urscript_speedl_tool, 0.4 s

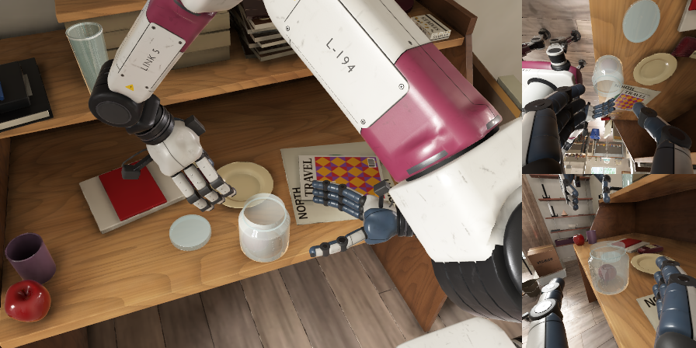R 108 704 575, -99 11 12, 12 0 99, 126, tips 0 -76 145, 23 74 146, 0 74 146, -23 74 147. L -91 575 562, 46 88 14, -29 0 96, 69, tips 0 45 145, 23 -42 147, 0 -42 147, -23 -42 147. Camera 1477, -1 71 71, 100 1 0

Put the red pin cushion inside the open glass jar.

speedl(in_tool([0.013, 0.001, -0.016, -0.01, 0.01, -0.01]), a=5) # right
rq_move(0) # right
set_thumb([0.000, 0.000, 0.000]) # right
set_index([0.000, 0.000, 0.000]) # right
set_middle([0.000, 0.000, 0.000]) # right
set_ring([0.000, 0.000, 0.000]) # right
speedl(in_tool([0.000, 0.000, 0.000, 0.00, 0.00, 0.00]), a=5) # left
rq_move(115) # left
set_thumb([0.000, 0.000, 0.000]) # left
set_index([0.000, 0.000, 0.000]) # left
set_middle([0.000, 0.000, 0.000]) # left
set_ring([0.000, 0.000, 0.000]) # left
